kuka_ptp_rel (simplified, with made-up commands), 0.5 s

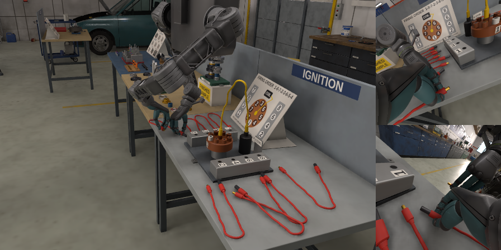R joints -42 25 -55 114 120 52 -98, 86 -19 814, 0 14 -99, 100 5 0, 11, tips 15 34 124, 21 60 125, 4 61 124, -13 57 121. L joints 57 2 -112 88 -88 82 82, 190 -31 863, 4 15 -99, 98 -18 1, 10, tips 15 -33 124, 22 -58 126, 4 -58 125, -13 -54 122. Torso joints 504. Base. Camera 950 1231 1500, -54 -74 -39, -81 58 2

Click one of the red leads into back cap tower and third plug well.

R: PTP_REL {A1 -0.22, A2 0.03, A3 -0.14, A4 0.21, A5 -0.65, A6 0.28, A7 0.02}
R: GRIP(0.0)
R: SET_index({index_x 0.3, index_y -1.2, index_z -0.6})
R: SET_middle({middle_x -0.1, middle_y -1.8, middle_z -0.4})
R: SET_ring({ring_x -0.1, ring_y -1.2, ring_z -0.1})
L: PTP_REL {A1 0.19, A2 0.13, A3 0.13, A4 0.10, A5 0.14, A6 0.14, A7 -0.09}
L: GRIP(0.0)
